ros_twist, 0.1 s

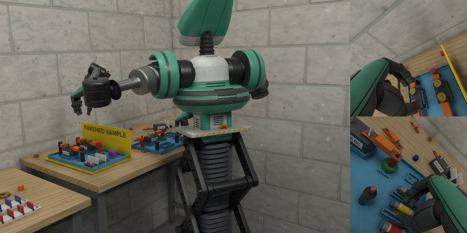R 387 -30 32, 0 -1 -100, 86 51 0, 19, tips 15 30 124, 22 64 125, 6 63 125, -10 43 56, -22 42 51. L 312 499 223, 0 0 -100, -71 -71 0, 36, tips 15 -21 125, 23 -72 126, 7 -72 126, -10 -40 66, -22 -39 59. Base. Camera -1257 651 502, 91 -36 -20, -37 -93 -3

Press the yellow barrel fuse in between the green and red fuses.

right_twist: {linear: {x: -0.003, y: 0.010, z: 0.044}, angular: {x: 0.00, y: 0.00, z: 0.00}}
right_gripper: {position: 0.019}
right_thumb: {thumb_x: 0.000, thumb_y: 0.000, thumb_z: 0.000}
right_index: {index_x: 0.011, index_y: -0.003, index_z: 0.000}
right_middle: {middle_x: 0.000, middle_y: 0.012, middle_z: 0.000}
right_ring: {ring_x: 0.001, ring_y: -0.021, ring_z: 0.016}
right_little: {little_x: 0.000, little_y: -0.014, little_z: 0.013}
left_twist: {linear: {x: 0.000, y: 0.000, z: 0.000}, angular: {x: 0.00, y: 0.00, z: 0.00}}
left_gripper: {position: 0.036}
left_thumb: {thumb_x: 0.000, thumb_y: 0.000, thumb_z: 0.000}
left_index: {index_x: 0.000, index_y: 0.000, index_z: 0.000}
left_middle: {middle_x: 0.000, middle_y: 0.000, middle_z: 0.000}
left_ring: {ring_x: 0.000, ring_y: 0.000, ring_z: 0.000}
left_little: {little_x: 0.000, little_y: 0.000, little_z: 0.000}
cmd_vel: {linear: {x: 0.000, y: 0.000}, angular: {z: 0.00}}
